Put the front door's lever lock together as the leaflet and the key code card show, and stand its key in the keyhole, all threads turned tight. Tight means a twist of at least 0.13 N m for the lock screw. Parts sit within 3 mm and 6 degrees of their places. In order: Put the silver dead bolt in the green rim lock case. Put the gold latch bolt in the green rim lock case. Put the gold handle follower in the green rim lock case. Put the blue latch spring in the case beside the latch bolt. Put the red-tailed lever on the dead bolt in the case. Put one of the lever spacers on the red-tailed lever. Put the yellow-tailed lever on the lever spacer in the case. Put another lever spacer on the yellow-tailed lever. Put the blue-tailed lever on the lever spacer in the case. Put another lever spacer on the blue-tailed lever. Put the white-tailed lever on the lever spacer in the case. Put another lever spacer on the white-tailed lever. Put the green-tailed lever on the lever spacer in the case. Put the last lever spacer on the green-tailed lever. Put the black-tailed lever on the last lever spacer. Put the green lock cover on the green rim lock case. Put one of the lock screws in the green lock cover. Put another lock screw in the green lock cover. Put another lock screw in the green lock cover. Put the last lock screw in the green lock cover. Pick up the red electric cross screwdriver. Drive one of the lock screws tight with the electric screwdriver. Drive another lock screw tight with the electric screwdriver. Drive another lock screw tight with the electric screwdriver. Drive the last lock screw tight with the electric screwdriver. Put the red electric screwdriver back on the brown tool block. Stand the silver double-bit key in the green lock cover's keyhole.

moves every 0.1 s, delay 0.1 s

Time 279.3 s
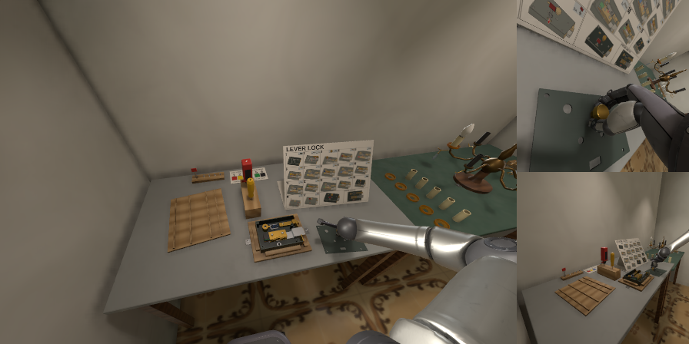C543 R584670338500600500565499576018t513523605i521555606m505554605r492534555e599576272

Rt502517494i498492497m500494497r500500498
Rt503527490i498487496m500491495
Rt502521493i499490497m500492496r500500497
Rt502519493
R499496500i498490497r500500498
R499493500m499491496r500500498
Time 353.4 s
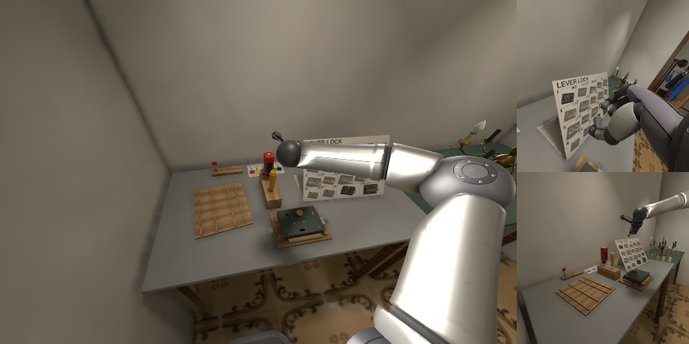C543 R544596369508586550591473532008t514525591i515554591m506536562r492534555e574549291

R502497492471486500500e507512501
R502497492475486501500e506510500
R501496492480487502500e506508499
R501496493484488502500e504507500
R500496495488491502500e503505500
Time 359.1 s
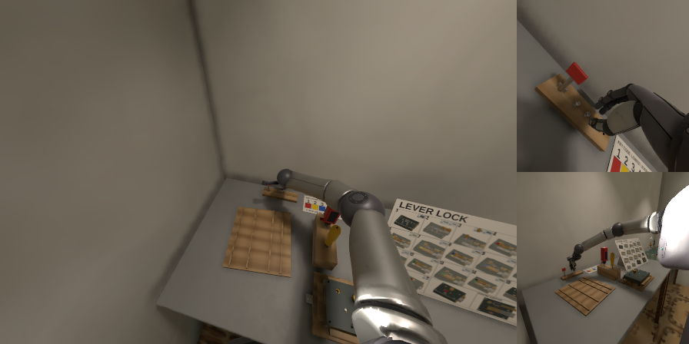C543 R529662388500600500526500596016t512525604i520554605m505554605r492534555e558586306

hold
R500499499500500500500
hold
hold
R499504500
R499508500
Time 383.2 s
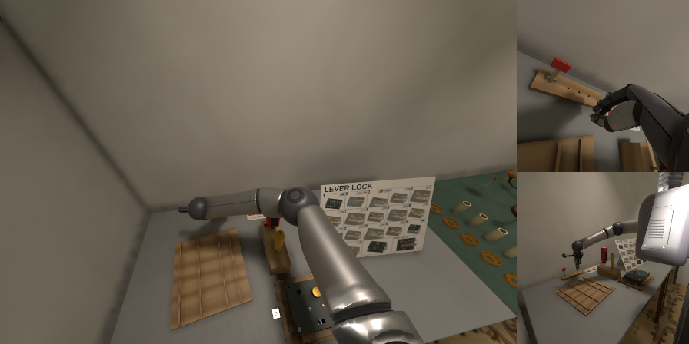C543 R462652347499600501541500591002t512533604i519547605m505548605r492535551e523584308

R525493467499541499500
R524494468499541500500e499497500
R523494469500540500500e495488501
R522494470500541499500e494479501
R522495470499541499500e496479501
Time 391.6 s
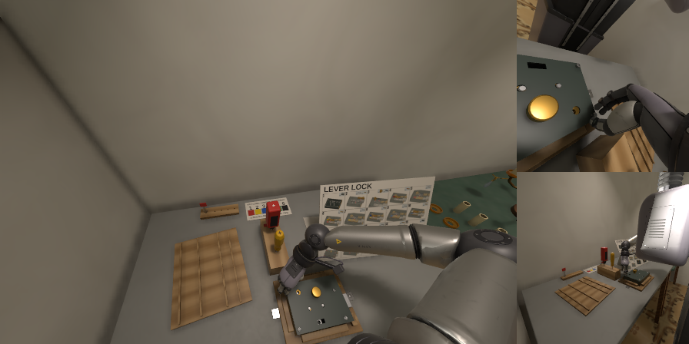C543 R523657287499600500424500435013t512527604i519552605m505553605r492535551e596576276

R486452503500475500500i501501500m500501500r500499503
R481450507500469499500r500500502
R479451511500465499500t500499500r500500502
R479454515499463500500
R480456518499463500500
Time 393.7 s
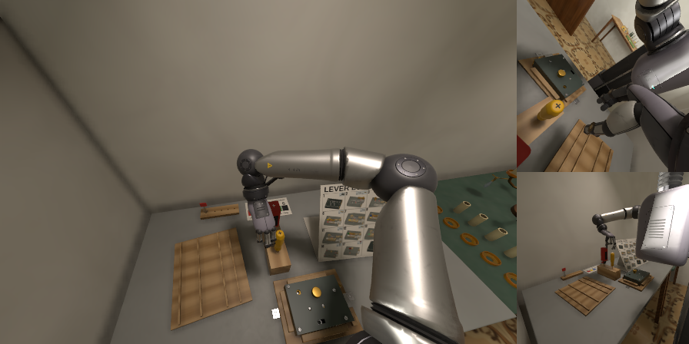C543 R504613306499600499527499404050t512508607i520574608m505568608r491534576e561555301

Ri498511497m499517497r499545516
Rr500524502
Rr500513498
B499500499
Rm500501500 B494500492
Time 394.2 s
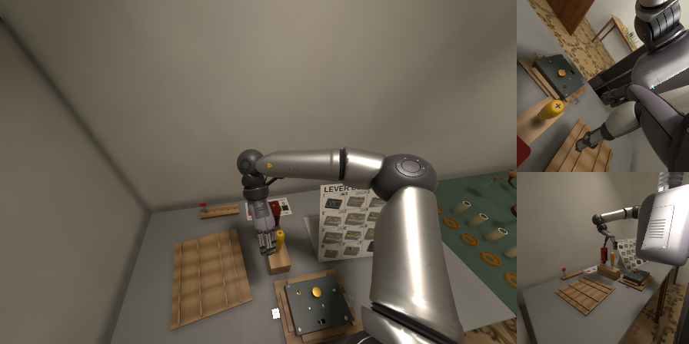C543 R504613306499600499527499404080t513490603i517587605m503589605r490587603e561555301

B485501478
B475503462
B466505448
B460506438
B456507432
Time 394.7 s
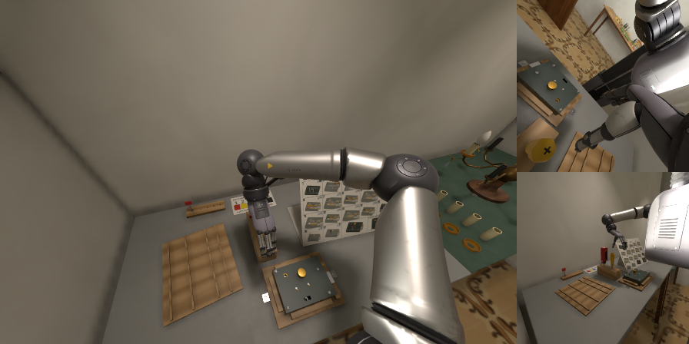C543 R504613305499600499527499404080t513490603i517587605m503590605r490590602e559555304

B454507430
B455507432
B459506438
B465505447
B474504459
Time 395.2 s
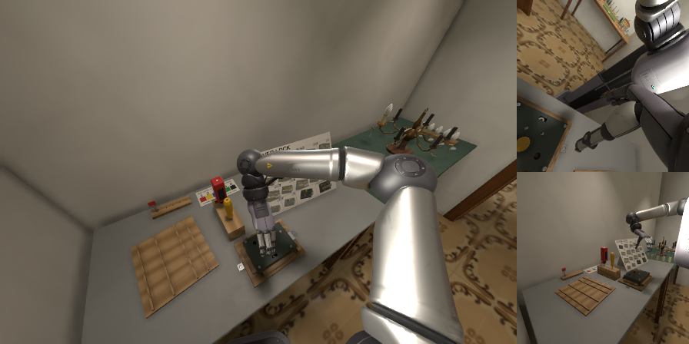C543 R504613306499600499527500404080t513490603i517587605m503590605r490590602e559555305

B483502473
B493501488
hold
hold
hold
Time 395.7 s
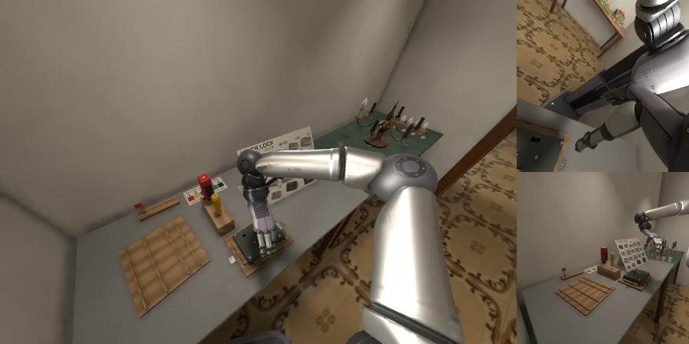C543 R504613306499600499527499404080t513490603i517587605m503590605r490590602e561555301

hold
hold
R491498507500494500500t499512501i500492500m500491500r500491500
R481497517500486500500t499514501i500488500m500488500r500488500
R473496524500475500500t500510501i500488500m500488500r500488500
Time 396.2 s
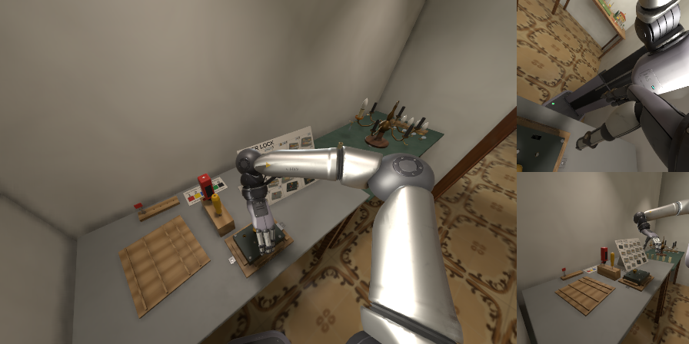C543 R503612308499600499531499405076t513495605i517583606m503585605r490585602e560555302

R470496526500467500500t500504500i500496500m500495500r500495500e449497510
R472497525500462500500t500500499i500499500m500499500r500496500e445487503
R474497524500460500500t500505500i500497500m500499500e445480496
R476497522501459500500t500501500i500499500m500497500e446477491
R477497521501459500500t500504500i500498500m500498500e452477486
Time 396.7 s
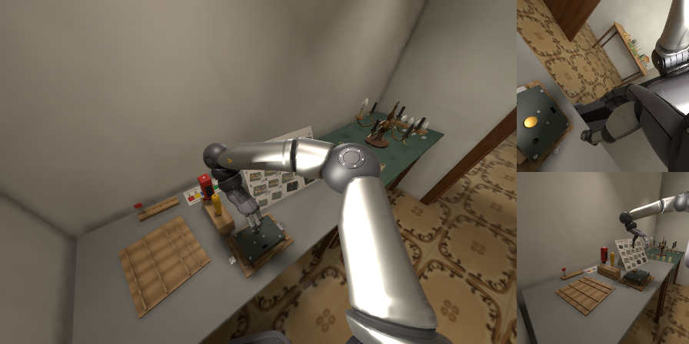C543 R493612318500600498569499428060t513503604i517575605m503578605r490576602e539552304

R478497521501459500500t500499500i500501500m500498500e456478483
R479497520500459500500e463482484
R479497520500459500500e470485484
R480497519500459500500e477488486
R480497519501459500500
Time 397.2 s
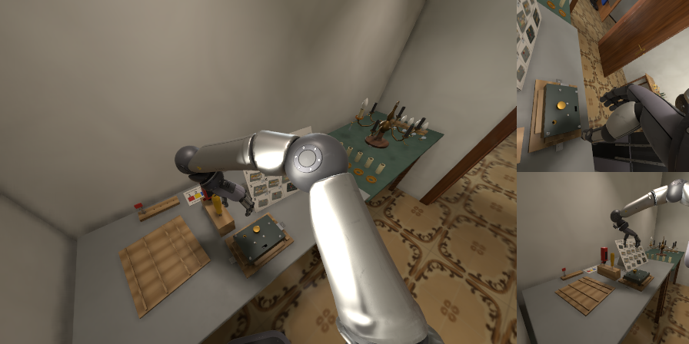C543 R482611328501600498599499488058t513504605i517574605m504575605r490575602e521543298

R481497518501459500500
R481498518500459500500
R481498518500459500500
R481498518500459500500
R480497518500459501500
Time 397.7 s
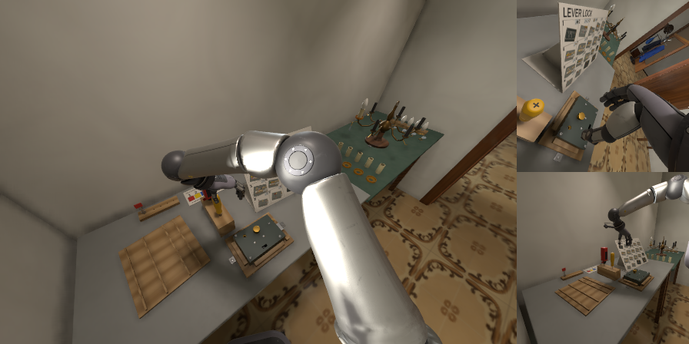C543 R474610337501600499588499548058t513504605i517574605m504575605r490575602e517541295

R480497518500459501500
R481497518500459500500
R481498519500459500500
R480498519500459500500
R479498520500460501500
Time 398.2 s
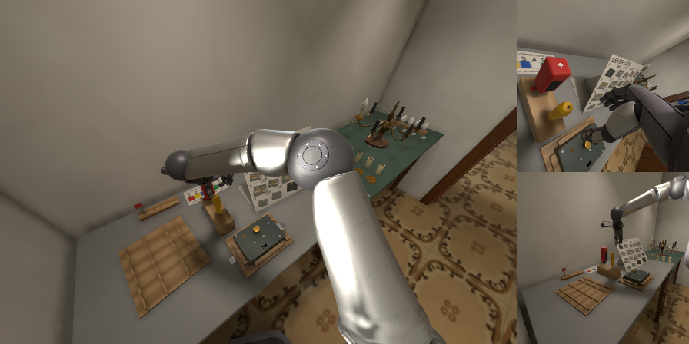C543 R466609345502600499548500588058t513504605i517574605m504575605r490575602e521540296

R478498521501460501500
R477498522501459501500
R477498523501459501500
R475500524500459500500
R474502526500461501500
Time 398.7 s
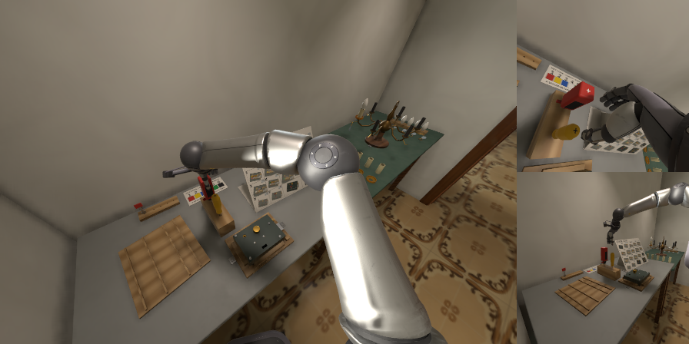C543 R456608354501600500488500599058t513504605i517574605m504575605r490575602e526545301

R475508525500466500500
R479512521501474500500
R486511513501485500500
hold
hold
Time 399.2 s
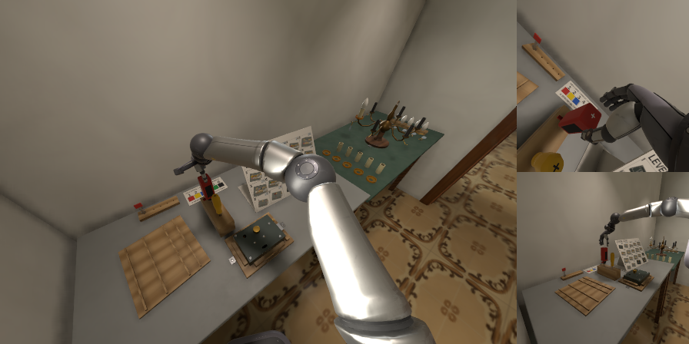C543 R447612364501600500445500584058t513504605i517574605m504575605r490575602e523558305

hold
hold
R500500499500500500500
hold
R499505500500498500500
R499516501500495500500
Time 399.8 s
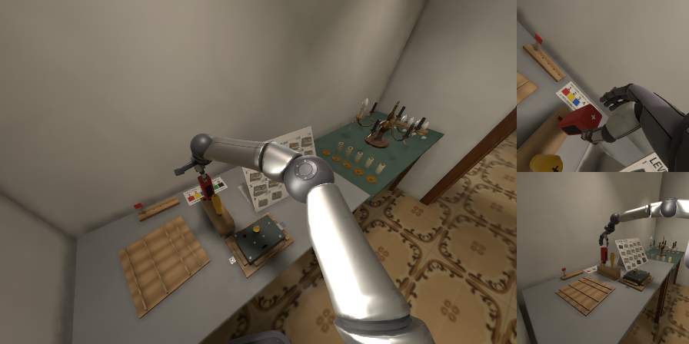C543 R446612365500600500444500583058t513504605i517574605m504575605r490575602e523559305

R498524501500494500500
R499526501
R499522500
R500517499
R500510498
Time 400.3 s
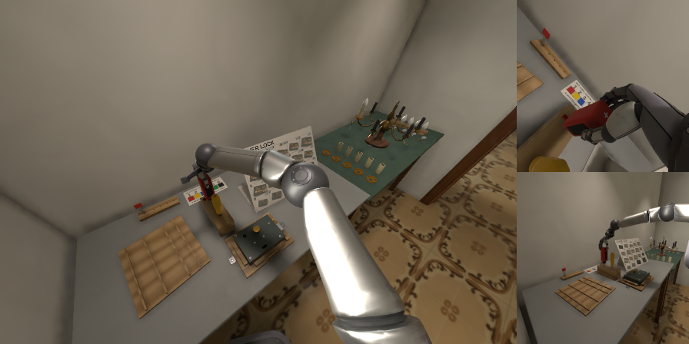C543 R446621365500600500439500580058t513504605i517574605m504575605r490575602e522564306

hold
hold
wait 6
Rt500505500i500495500m500495500r500495500
hold
Ri500495500m500495500r500495500
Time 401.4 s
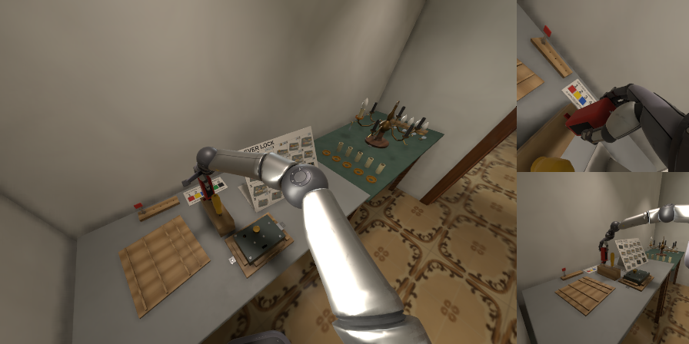C543 R446624365500600500439500580057t513505605i517574605m504574605r490574602e522565307

Rt500504500i500495500m500495500r500495500
Rt500504500i500495500m500495500r500495500
Rt500504500i500495500m500495500r500495500
Rt500504500i500495500m500495500r500495500
Rt500504500i500495500m500495500r500495500
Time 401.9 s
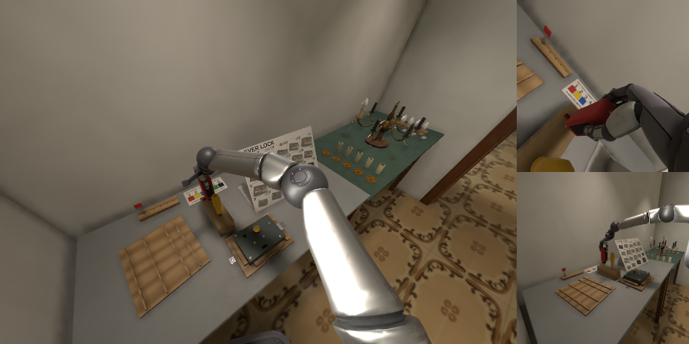C543 R446624365500600500439500580042t513511605i517566605m504566605r490566602e522565307

Rt500499500i501500500m500499500r500494500
Rt501514498i500493499m500497499r500496500
Rt502529493i500486497m500494498r500497499
Rt503539486i499480494m500490496r500495499
R500496499m500490497
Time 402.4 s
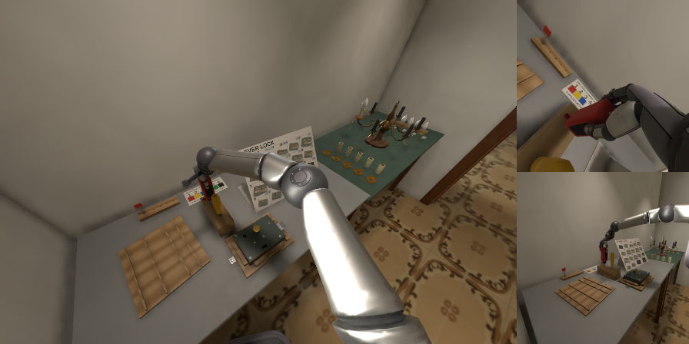C543 R446624365500600500439500580037t513513605i518563605m504563605r490562602e522565307

R500492499t503538486i499477494m500487497
R499482499
R499469498t502537486i500477493m501487496r501494499
R500458498
R500451498
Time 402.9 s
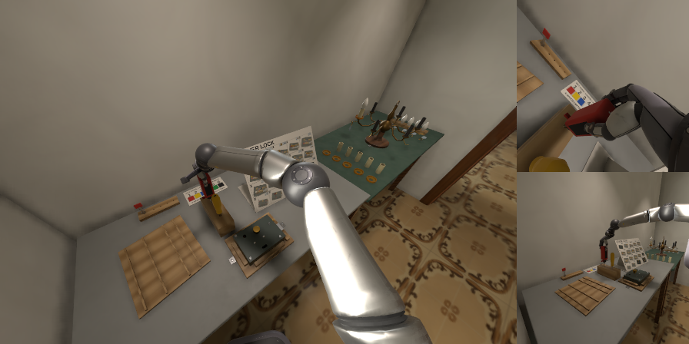C543 R446620365500600500439500580036t514515605i516563605m503562605r489561602e523563306

R505451498
R514453496
R529460493
R547470490
R560482487e562480494
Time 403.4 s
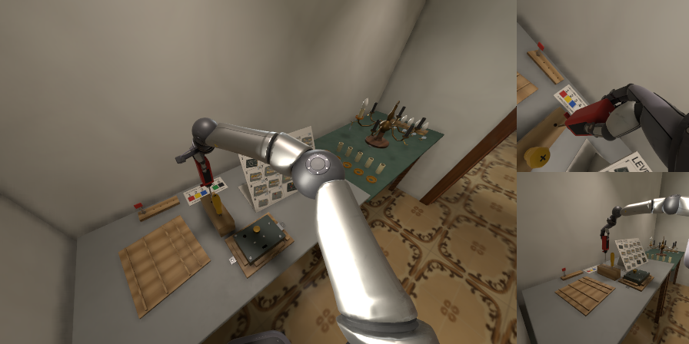C543 R449602365500600500439500580035t514514605i517563605m504562605r490561602e528554304

R567492484t500538485e568485490
R565499478e567489485
R558504468499501500500
R554509462
R554514461499501500500
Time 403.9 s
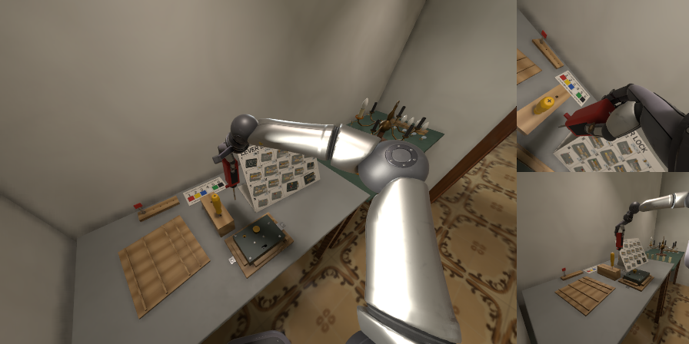C543 R477597357500600501440499580036t513514605i517562605m504562605r490561602e556548300

R557518466500501500500
R559521471
R554521477499501500500
R543520483
R528516489
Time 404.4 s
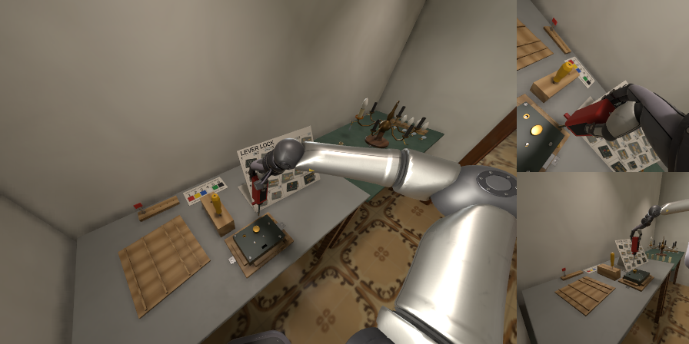C543 R501605343499600500441499581036t513514605i517562605m504562605r490562602e581552288

R513509494500501499500
hold
R500499499
hold
hold
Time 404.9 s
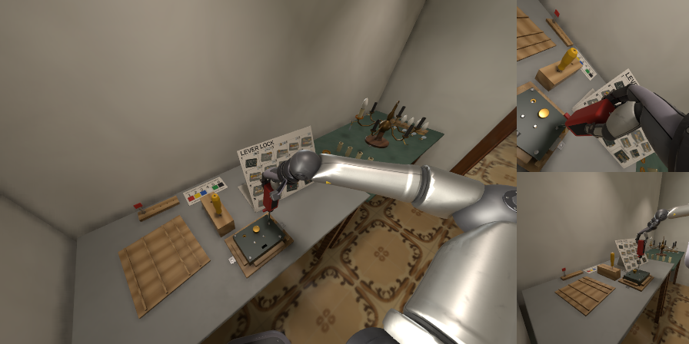C543 R509609341499600500442500581036t513514605i517562605m504562605r490562602e587556283

R501499499
R501499499
R501500499
R500501498
R499502498
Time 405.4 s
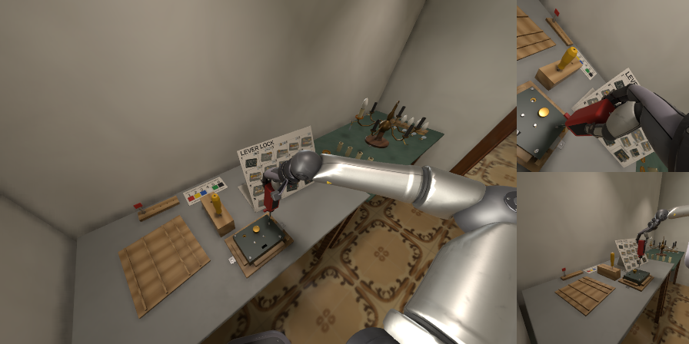C543 R510609341500600500442500581036t513514605i517562605m504562605r490562602e587556283

R499502499
R499502499
R499501499
R499501499
R499501499
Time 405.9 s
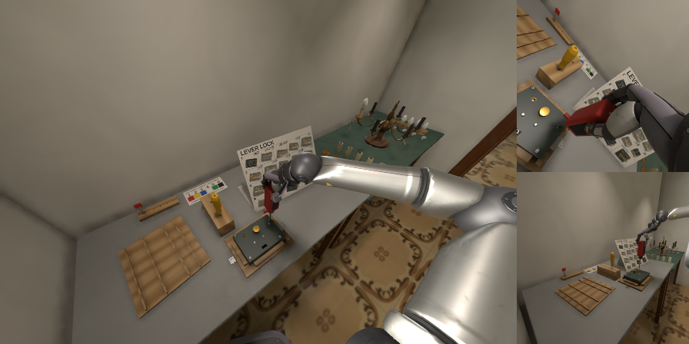C543 R510611341500600500442500581036t513514605i517562605m504562605r490562602e587557283

hold
hold
hold
hold
hold
R499500499
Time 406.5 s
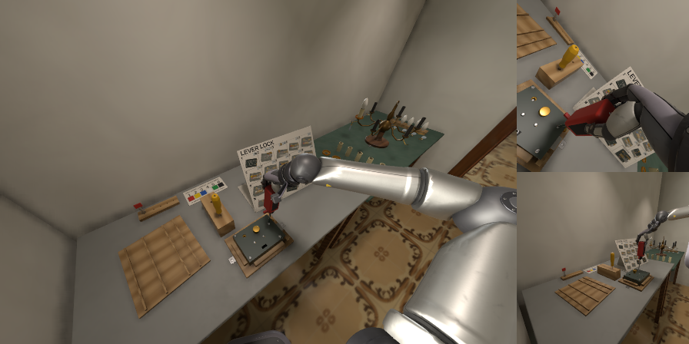C543 R510612341499600500442500581036t513514605i517562605m504562605r490562602e587557283

R499503499
R499505499
R499507498t501538485i501479494m500489497r500494498
hold
R500506499
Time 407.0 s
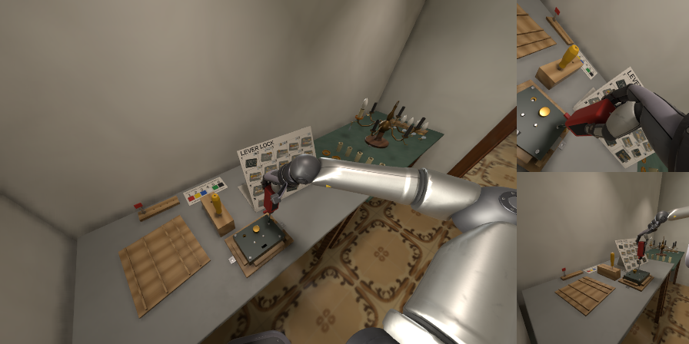C543 R509612341499600501442499581035t513514605i517562605m504562605r490561602e587557284

hold
hold
R500506500
hold
hold
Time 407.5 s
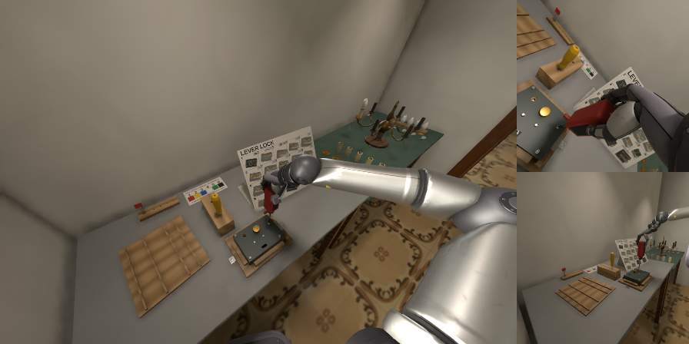C543 R509612341499600501442499581036t510514604i519561605m503562605r489563602e587557284

R500506500t505539486r501494499
hold
hold
Rt506539486
hold
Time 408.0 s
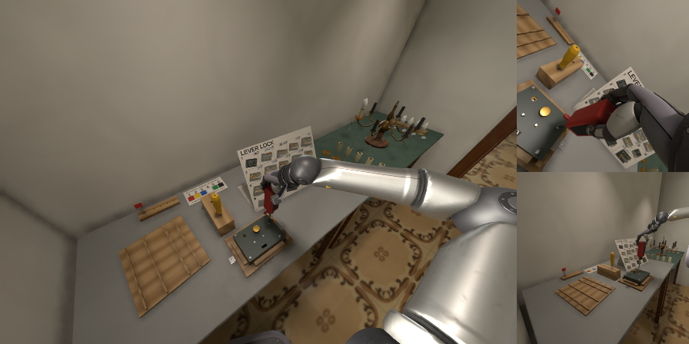C543 R510612341499600501442499581036t510514604i519561605m504562605r490563602e587557284

hold
hold
R499506500499501499500
Rt506539485i498480494
hold
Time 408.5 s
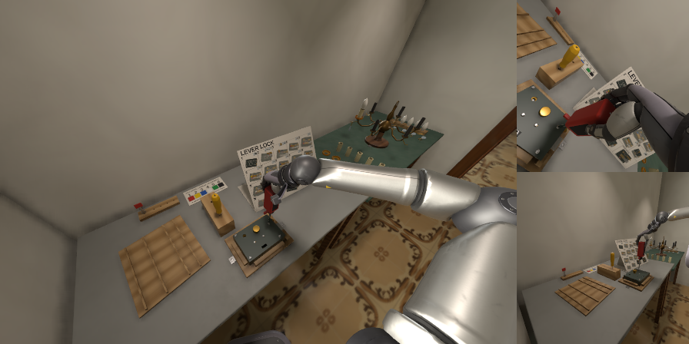C543 R509612341499600501442499581036t511513604i519562605m504562605r490563602e587557284

hold
R500506500
hold
hold
hold
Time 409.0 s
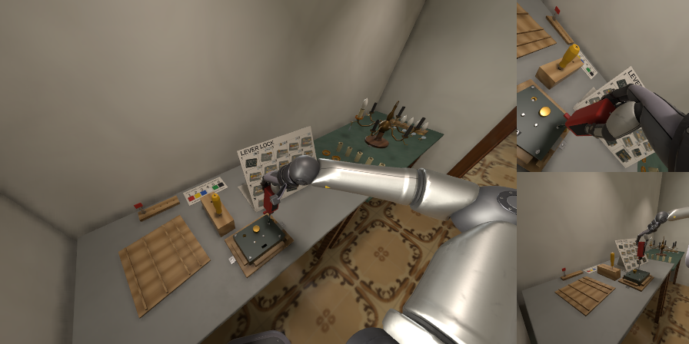C543 R509613341500600501442499582036t513514604i518562605m503562605r490562602e587557284

R500506500
R501506500499501500500
hold
hold
hold
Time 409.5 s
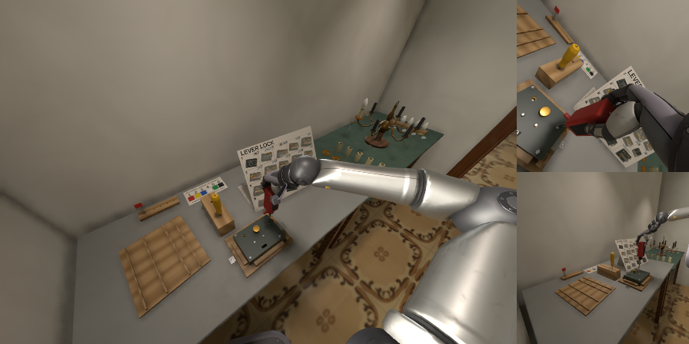C543 R510613341499600501443499582036t513514604i518562605m503562605r490562602e587557284

hold
hold
hold
R500504500
R500503500
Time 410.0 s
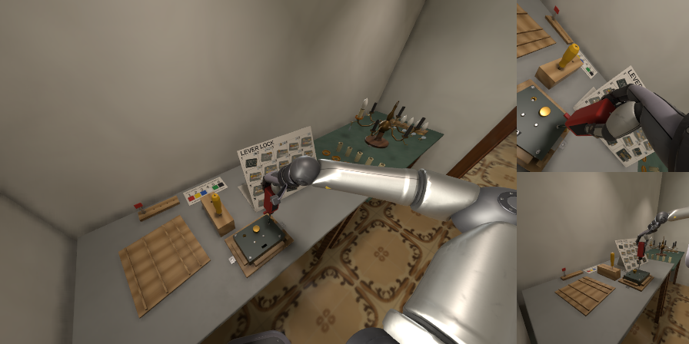C543 R510613341499600501443499582036t513514604i518562605m503562605r490562602e587557284

hold
hold
hold
hold
hold
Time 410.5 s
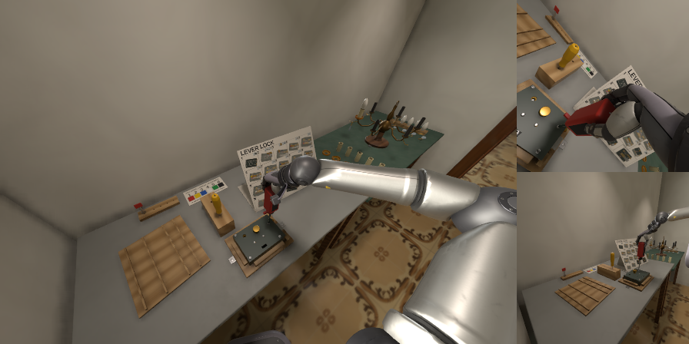C543 R510613341499600500443499582036t513514604i518562605m503562605r490562602e587557284

hold
hold
hold
hold
hold
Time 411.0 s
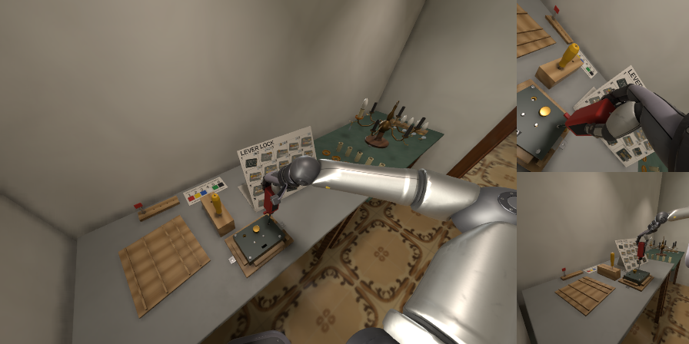C543 R510613341499600500443499582036t513514604i518562605m503562605r490562602e587557284

hold
hold
hold
hold
R498503499500501499500
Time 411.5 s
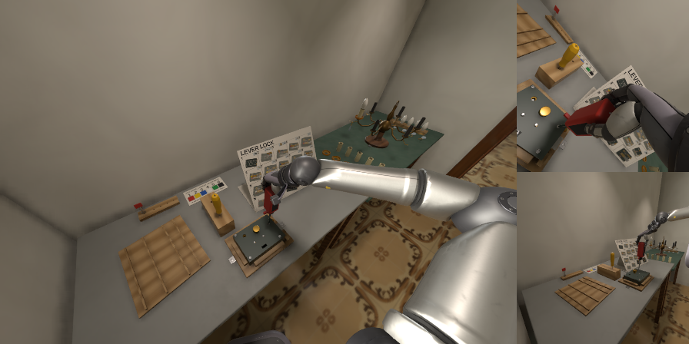C543 R510613341499600500443499582036t513514604i518562605m503562605r490562602e587557284

hold
hold
R500503500499501500500
hold
hold
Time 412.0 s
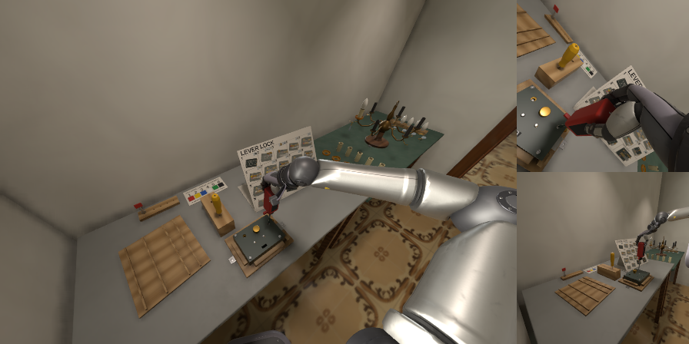C543 R509613341500600501443499582036t513514604i518562605m503562605r490562602e587557284

hold
hold
Rt506539485r499494499
hold
R499499500500500500500
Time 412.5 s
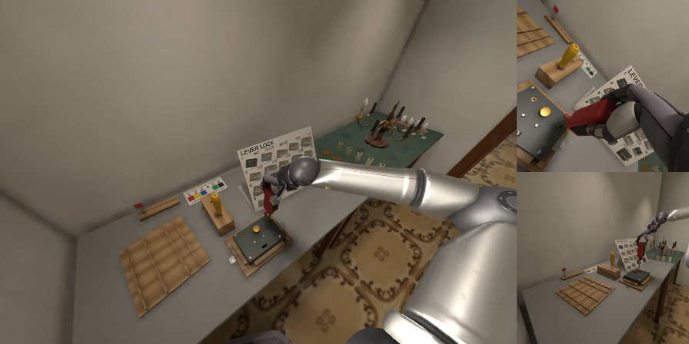C543 R509613341499600500443499582036t511514604i518562605m504563605r490563602e587557284

Rt509539485r500493498
hold
hold
hold
R500499500500497500500
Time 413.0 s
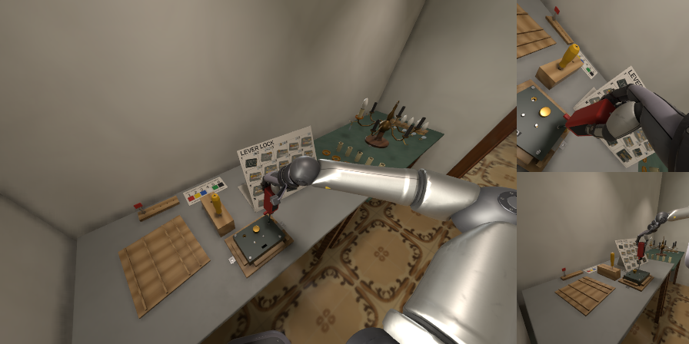C543 R509613341499600500443499582036t512514604i518562605m504563605r489563602e587557284

R500498500500492500500
R500498500500492500500
R500497500500494500500
R500497499500496500500
R499496499500497500500
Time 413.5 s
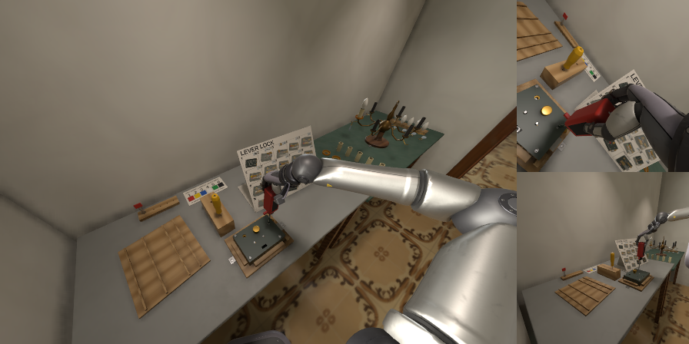C543 R510613341499600500436499577036t515514604i518562605m503562605r489561602e588558283

R499496498501497500500
R499495498501497500500
R499495498501497500500
R499494499500497500500t501538485i499478493
hold
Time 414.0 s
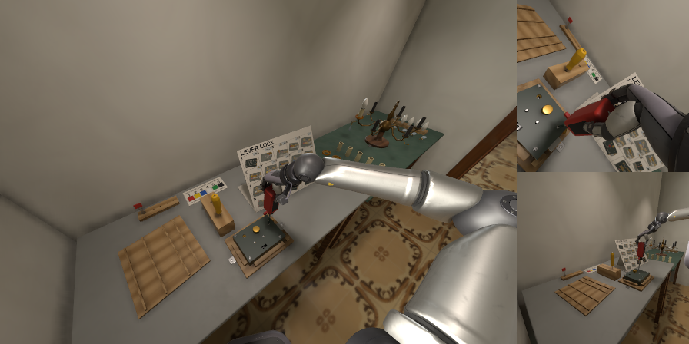C543 R510612340499600500432499573035t517514604i517563605m503562605r489560601e588558283

hold
R498499499500499499500
Rt499538485
hold
R499497497
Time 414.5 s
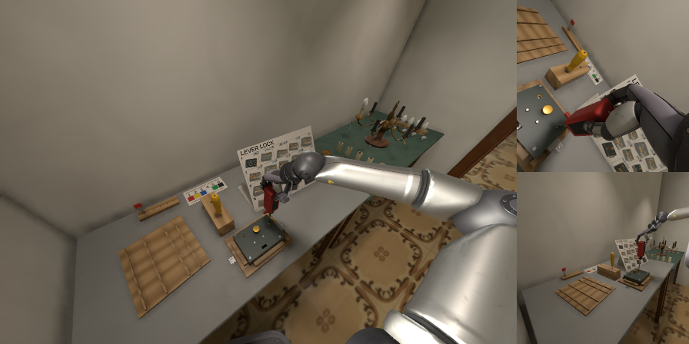C543 R510612341499600500430500572035t517515604i516563605m503562605r489560601e588558283

R504492492500502500500t498538485
R508485484500505499500
R517481473499508499500
R521482464499510498500
R519494467499510498500
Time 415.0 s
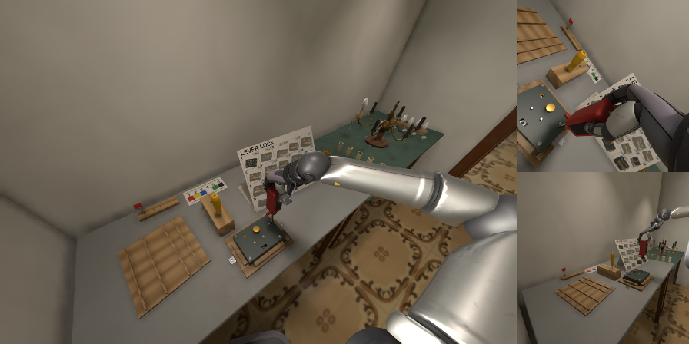C543 R512608336500600500434500575035t514515604i516563605m503562605r489561601e591558279

R512506476500508498500
R505510488
R501506495t499537486m501488496r501495499
hold
hold
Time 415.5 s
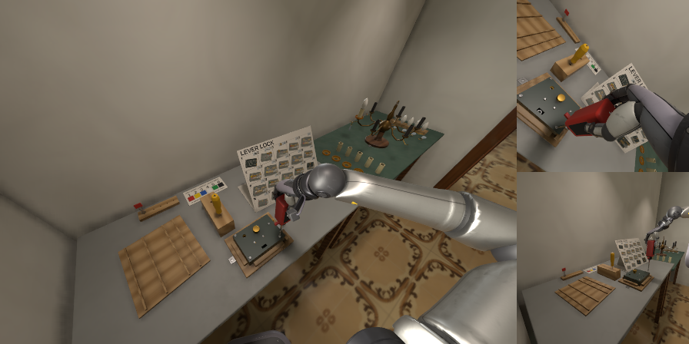C543 R518609327502600499442502581035t514515604i516563605m503562606r489561601e597562272

hold
hold
hold
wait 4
R498500500
R497501500
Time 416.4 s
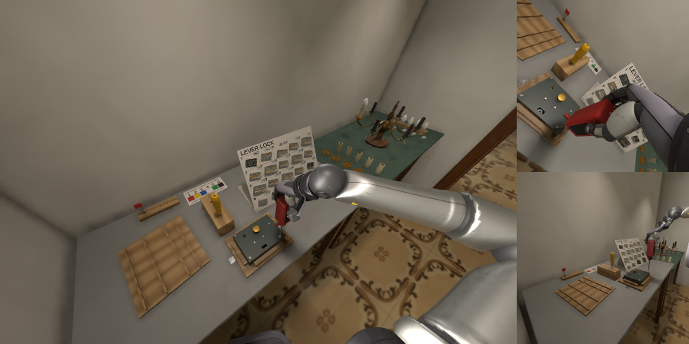C543 R518609327502600499442502581036t512514604i516563605m503562605r489562602e597562272

R497502500
R498502499
R499502499
R499502499
R499502499
